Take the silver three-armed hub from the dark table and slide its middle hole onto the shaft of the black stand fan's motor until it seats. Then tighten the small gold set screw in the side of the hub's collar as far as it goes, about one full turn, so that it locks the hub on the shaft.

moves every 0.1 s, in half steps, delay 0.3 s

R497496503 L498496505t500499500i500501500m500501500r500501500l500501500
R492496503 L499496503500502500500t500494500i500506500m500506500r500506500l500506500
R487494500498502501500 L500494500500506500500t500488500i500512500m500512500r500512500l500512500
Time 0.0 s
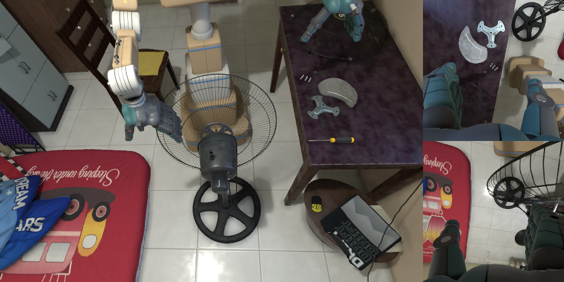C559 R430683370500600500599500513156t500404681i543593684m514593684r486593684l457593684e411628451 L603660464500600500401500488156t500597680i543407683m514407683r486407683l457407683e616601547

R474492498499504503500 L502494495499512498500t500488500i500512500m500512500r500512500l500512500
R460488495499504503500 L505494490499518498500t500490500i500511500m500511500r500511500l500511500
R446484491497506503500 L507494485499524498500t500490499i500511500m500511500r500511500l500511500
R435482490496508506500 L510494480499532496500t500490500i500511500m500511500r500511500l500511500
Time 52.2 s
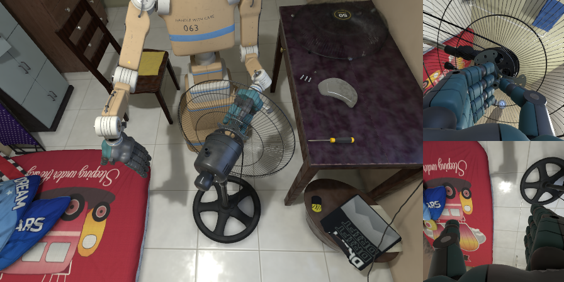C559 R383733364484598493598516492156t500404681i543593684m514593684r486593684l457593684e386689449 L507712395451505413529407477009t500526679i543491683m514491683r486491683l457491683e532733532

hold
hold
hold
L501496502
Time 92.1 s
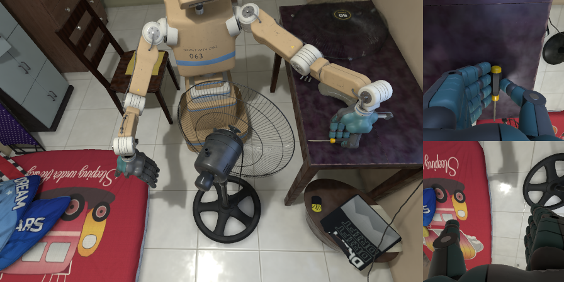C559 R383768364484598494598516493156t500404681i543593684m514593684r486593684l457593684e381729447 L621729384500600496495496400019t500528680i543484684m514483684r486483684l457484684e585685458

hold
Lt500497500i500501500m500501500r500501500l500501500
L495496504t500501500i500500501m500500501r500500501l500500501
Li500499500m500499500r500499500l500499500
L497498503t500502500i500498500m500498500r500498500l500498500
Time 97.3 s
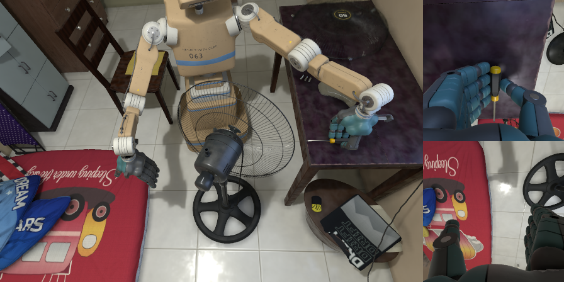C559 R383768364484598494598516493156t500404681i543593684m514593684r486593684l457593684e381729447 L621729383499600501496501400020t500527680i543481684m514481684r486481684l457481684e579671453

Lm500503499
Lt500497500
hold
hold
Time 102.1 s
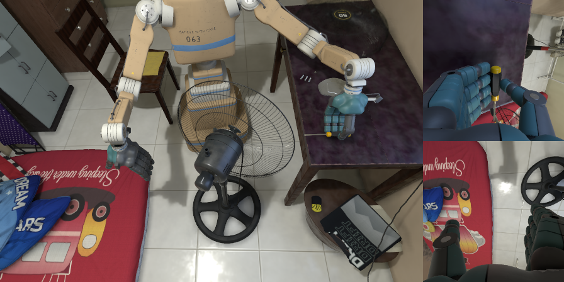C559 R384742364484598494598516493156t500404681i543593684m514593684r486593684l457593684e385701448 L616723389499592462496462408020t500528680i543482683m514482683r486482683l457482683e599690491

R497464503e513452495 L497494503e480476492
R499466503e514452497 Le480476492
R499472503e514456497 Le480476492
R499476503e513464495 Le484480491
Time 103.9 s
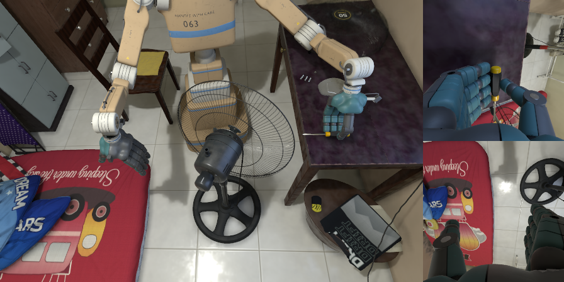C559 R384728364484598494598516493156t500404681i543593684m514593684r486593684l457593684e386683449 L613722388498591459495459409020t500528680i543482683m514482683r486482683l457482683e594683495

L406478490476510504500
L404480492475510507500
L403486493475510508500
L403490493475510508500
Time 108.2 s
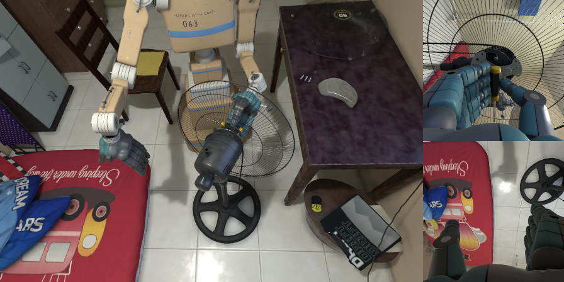C559 R383728364484598494598516493156t500404681i543593684m514593684r486593684l457593684e387683449 L505713395454499411504400499020t500528680i543482683m514482683r486482683l457482683e525728536

L499496498
L499496496
L499498496
L499498496
L499496496
L499496496
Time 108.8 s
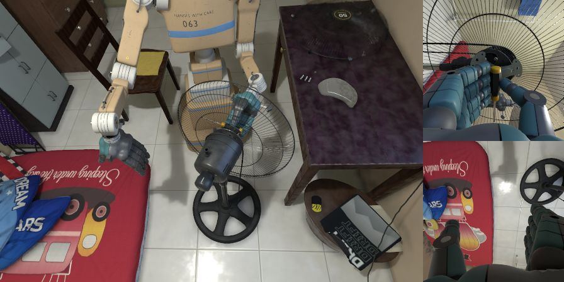C559 R383728364484598494598516493156t500404681i543593684m514593684r486593684l457593684e387683449 L505713394454499411504400499020t500528680i543482683m514482683r486482683l457482683e525728535

L501496504
hold
hold
hold
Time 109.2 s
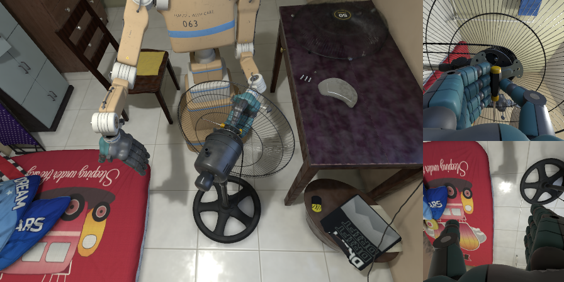C559 R383728364484598494598516493156t500404681i543593684m514593684r486593684l457593684e387683449 L505713393454499411504400499020t500528680i543482683m514482683r486482683l457482683e525728534

Lt500495499m500504499r500504499
hold
L501496502
hold
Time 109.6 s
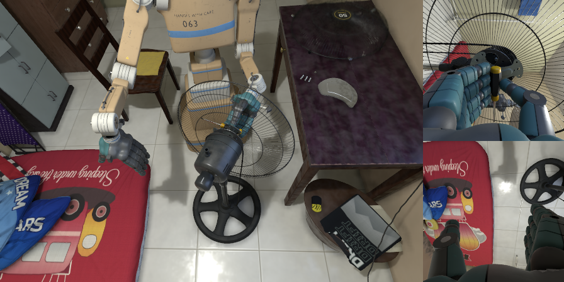C559 R383728364484598494598516493156t500404681i543593684m514593684r486593684l457593684e387683449 L505713393454499411504400499020t500528680i543482683m514482683r486482683l457482683e525728534

L500496500498500501500
L499498498491500505500
L499500496484500510500
L499502496480500511500
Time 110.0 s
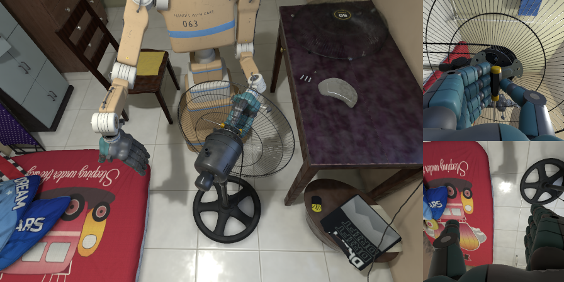C559 R383728364484598494598516493156t500404681i543593684m514593684r486593684l457593684e387683449 L505713393454499411504400499020t500528680i543482683m514482683r486482683l457482683e525728534

L499502496480498509500t500495499m500503499r500503499
L498500494480498509500t500496499i500502499l500502499
L498498494484498510500m500502499r500502499
L501496496491500505500i500501500l500501500
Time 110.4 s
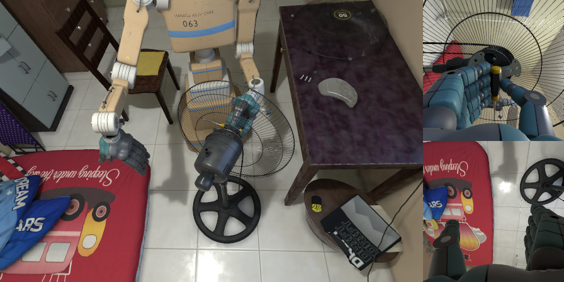C559 R383728364484598494598516493156t500404681i543593684m514593684r486593684l457593684e387683449 L504713393455486412510401511020t500528680i543482683m514482683r486482683l457482683e525728534

L501494496496500501500t500496499
Lt500497499
hold
hold
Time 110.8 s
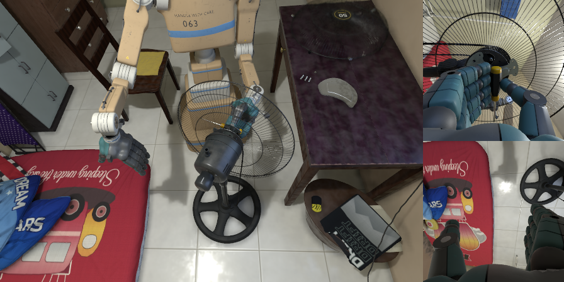C559 R383728364484598494598516493156t500404681i543593684m514593684r486593684l457593684e387683449 L504714393456476413514403520020t500529680i543483683m514483683r486483683l457483683e524728534

L496494495493500504500
L496496495486500507500r500501500
L498496494482500508500
L499498496482498508500m500501500
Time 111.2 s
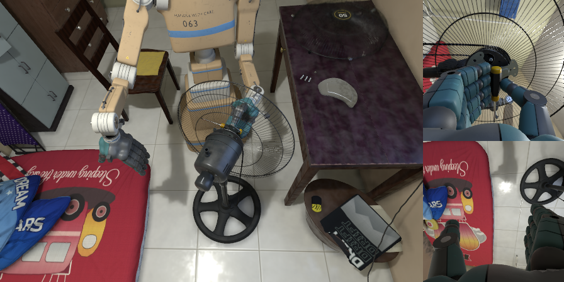C559 R383728364484598494598516493156t500404681i543593684m514593684r486593684l457593684e387683449 L504714393456475414515403521021t500529680i543483683m514483683r486483683l457483683e524728533

L499500498482498510500
L499500498484500510500
L499500498486500507500
L502498499487498506500
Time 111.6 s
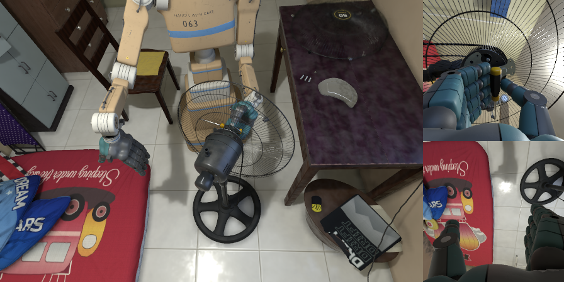C559 R383728364484598494598516493156t500404681i543593684m514593684r486593684l457593684e387683449 L504714392459461418521408533021t500529680i543483683m514483683r486483683l457483683e524728529

hold
hold
hold
Lt500491498i500503499m500504499r500504499l500503499
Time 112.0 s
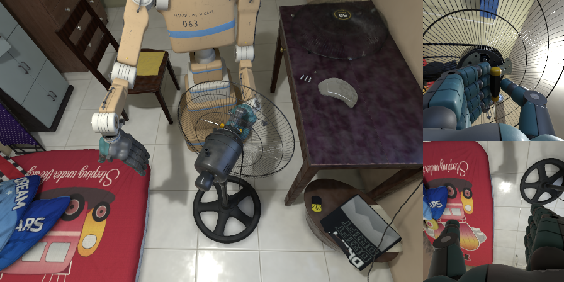C559 R383728364484598494598516493156t500404681i543593684m514593684r486593684l457593684e387683449 L504714392462451422526413542020t500529680i543483683m514483683r486483683l457483683e525727525

Lt500481494i500507498m500508497r500508497l500507498
Lt500478492i500509497m500510496r500510496l500509497
Lt500478492i500509497m500511496r500511496l500510497
Lt500478492i500510497
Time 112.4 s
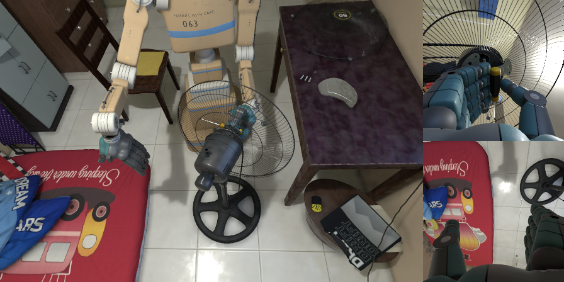C559 R383728364484598494598516493156t500404681i543593684m514593684r486593684l457593684e387683449 L504714392462451422526413542019t500528680i543483683m514483683r486483683l457483683e525727525

Lt500477491i500510496l500510496
hold
L504496507t500476490i500510496m500511495r500511495l500510496
L510496511
L524496509505502496500t500475490i500511496m500512495r500512495l500511496
L539494502513504494500
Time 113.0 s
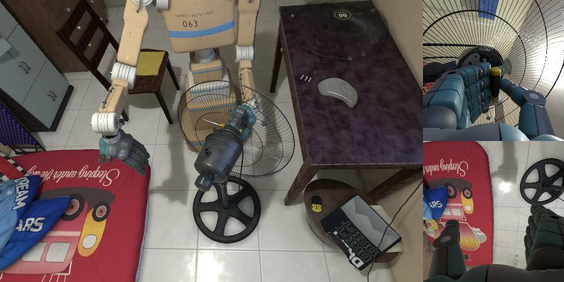C559 R383728364484598494598516493156t500404681i543593684m514593684r486593684l457593684e387683449 L504714392462451422526413542017t500526680i543484683m514484683r486484683l457484683e525727525

L552494486520506489500t500474489
L564494472526506485500
L570492463530506483500
L572492463531506485500
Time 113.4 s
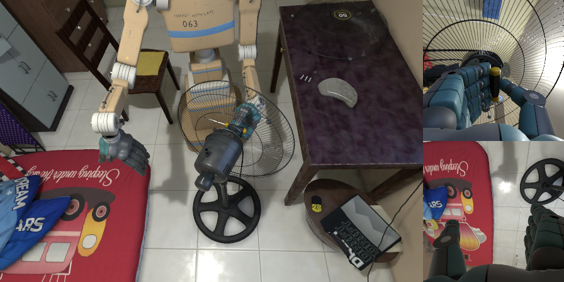C559 R383728364484598494598516493156t500404681i543593684m514593684r486593684l457593684e387683449 L511714391457460419522408534017t500526680i543484683m514484683r486484683l457484683e532728528

L572492463531506485500
L572492463530506483500
L572492463530504483500
L569492462531504485500
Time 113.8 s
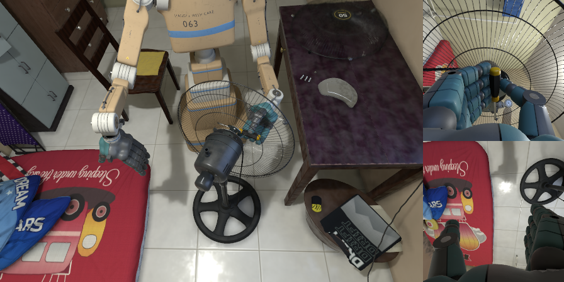C559 R383728364484598494598516493156t500404681i543593684m514593684r486593684l457593684e387683449 L526714383449485415511401511017t500526680i543484683m514484683r486484683l457484683e552724523

L561492462529504486500
L552492465525504487500
L532496470520502489500
L514496474513500494500
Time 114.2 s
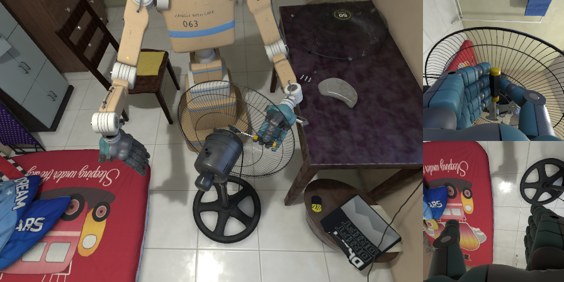C559 R383728364484598494598516493156t500404681i543593684m514593684r486593684l457593684e387683449 L541713374445511417498401488017t500526680i543484683m514484683r486484683l457484683e569715512

L499494477508500497500
L490494484
L490496489
L494496494
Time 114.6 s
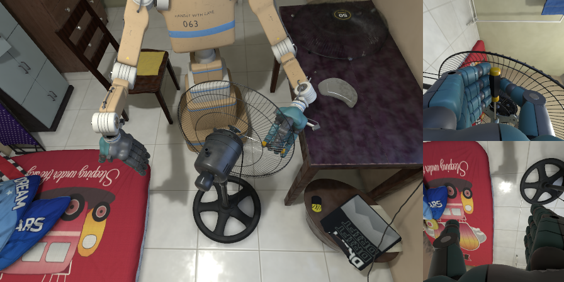C559 R383728364484598494598516493156t500404681i543593684m514593684r486593684l457593684e387683449 L545714367445523420493403477017t500526680i543484683m514484683r486484683l457484683e572709504

hold
hold
hold
hold
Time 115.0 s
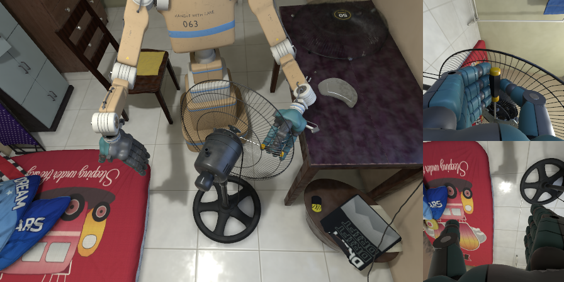C559 R383728364484598494598516493156t500404681i543593684m514593684r486593684l457593684e386683449 L543713365445523420493403477017t500526680i543484683m514484683r486484683l457484683e571709502

L497496503
L494496506l500512495
L492496509
L492496509
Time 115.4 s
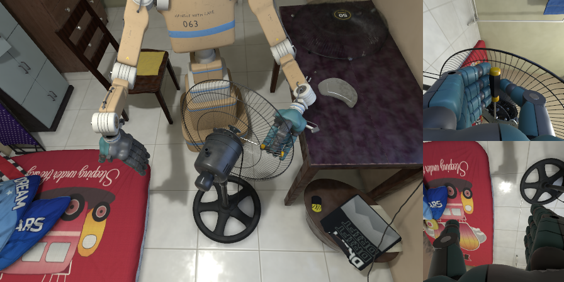C559 R383728364484598494598516493156t500404681i543593684m514593684r486593684l457593684e386683449 L543713365445523419493403477017t500526680i543484683m514484683r486484683l457484683e570709502

hold
hold
hold
L499496503
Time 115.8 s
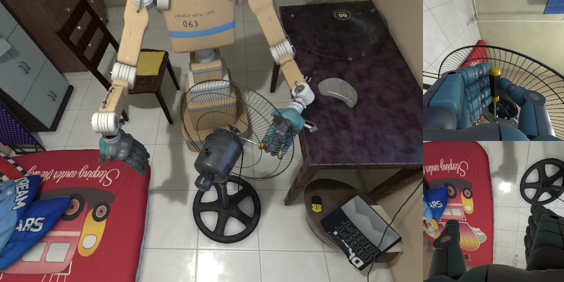C559 R383728364484598494598516493156t500404681i543593684m514593684r486593684l457593684e387683449 L542713366445523419493403477017t500526680i543484683m514484683r486484683l457484683e570710503

L499496504
L498496505
hold
L497496503
hold
L498496505
